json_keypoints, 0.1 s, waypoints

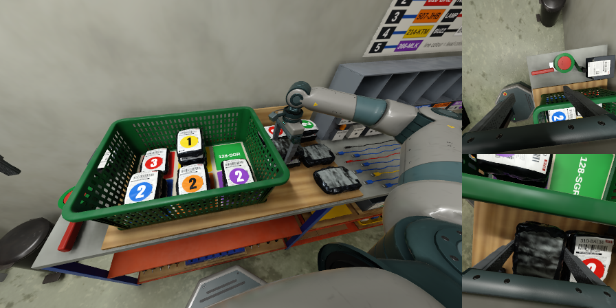R 534 -396 103, 0 0 -100, 100 -9 0, 120. L 446 416 300, 0 -3 -100, 99 -12 0, 128. Base. Head -18 46. Camera 131 -25 595, 66 -22 -72, -31 -95 0
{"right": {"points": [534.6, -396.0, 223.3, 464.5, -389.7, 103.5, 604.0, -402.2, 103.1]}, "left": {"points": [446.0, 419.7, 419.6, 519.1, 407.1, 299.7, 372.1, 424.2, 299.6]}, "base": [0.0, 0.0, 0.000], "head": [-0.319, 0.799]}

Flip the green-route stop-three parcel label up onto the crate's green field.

{"right": {"points": [534.0, -396.4, 295.4, 469.2, -390.9, 175.4, 598.8, -402.4, 175.4]}, "left": {"points": [453.0, 377.6, 433.4, 524.8, 351.2, 314.9, 377.7, 368.3, 314.5]}, "base": [0.1, 0.3, 0.001], "head": [-0.316, 0.800]}
